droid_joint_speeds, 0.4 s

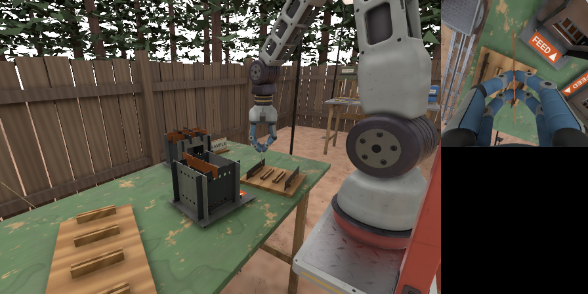R joints 15 9 133 -1 39 -45, 644 -99 162, 0 -1 -100, 86 51 -1, 0, tips 19 -6 145, 18 5 146, -18 5 146, -18 -6 146. Torso joints 391. Camera 274 558 414, 62 -72 -32, -76 -65 -2

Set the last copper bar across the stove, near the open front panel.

[-0.40, -0.06, -0.17, -0.01, 0.22, -0.33, 1.00, 0.000, 0.000, 0.000, 0.000, 0.000, 0.000, 0.000, 0.000, 0.000, 0.000, 0.000, 0.000, 0.000]
